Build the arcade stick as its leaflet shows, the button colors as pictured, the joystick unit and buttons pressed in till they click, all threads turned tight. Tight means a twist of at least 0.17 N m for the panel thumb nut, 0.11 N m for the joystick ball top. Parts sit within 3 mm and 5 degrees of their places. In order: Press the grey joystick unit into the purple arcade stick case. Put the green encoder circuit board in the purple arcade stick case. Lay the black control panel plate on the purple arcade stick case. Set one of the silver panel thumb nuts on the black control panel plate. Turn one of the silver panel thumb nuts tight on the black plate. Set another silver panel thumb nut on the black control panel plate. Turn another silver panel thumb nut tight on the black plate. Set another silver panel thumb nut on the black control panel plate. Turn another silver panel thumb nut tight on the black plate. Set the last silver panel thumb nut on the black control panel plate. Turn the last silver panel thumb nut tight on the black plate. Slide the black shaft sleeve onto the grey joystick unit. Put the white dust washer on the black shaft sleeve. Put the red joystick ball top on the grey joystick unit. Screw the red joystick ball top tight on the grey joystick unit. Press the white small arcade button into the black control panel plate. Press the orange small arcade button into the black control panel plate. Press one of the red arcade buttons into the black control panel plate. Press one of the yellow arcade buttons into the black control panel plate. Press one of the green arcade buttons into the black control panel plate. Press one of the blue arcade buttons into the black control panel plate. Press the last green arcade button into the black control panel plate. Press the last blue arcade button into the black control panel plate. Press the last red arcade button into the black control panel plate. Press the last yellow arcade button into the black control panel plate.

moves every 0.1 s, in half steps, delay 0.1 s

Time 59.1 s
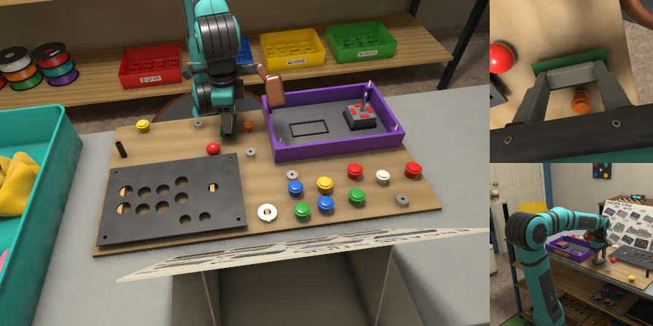C548 R479638409500600500511500599051

R586422492500570500500
R607438490501572499500
R624460489501574499500
R633480489501574499500
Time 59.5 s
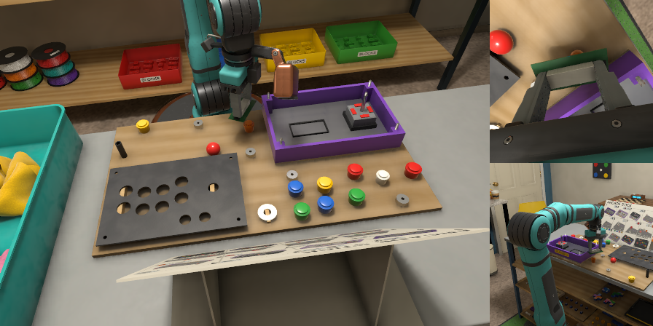C548 R492626408499600500547501588051

R635502489501574499500
R634520490499574499500
R624542489499574499500
R611556491499574499500
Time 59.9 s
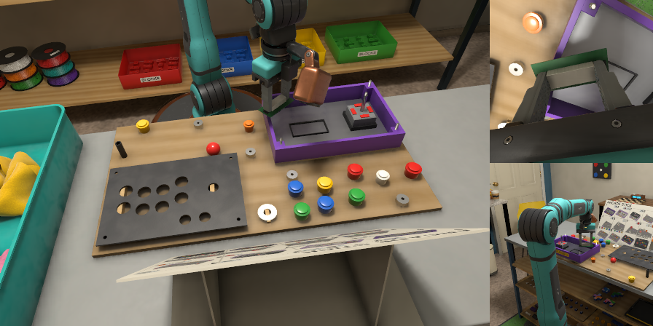C548 R513626406499600500578501562051

R587566491501574499500
R563570493501572499500
R538562494501560499500
R520550496500546500500
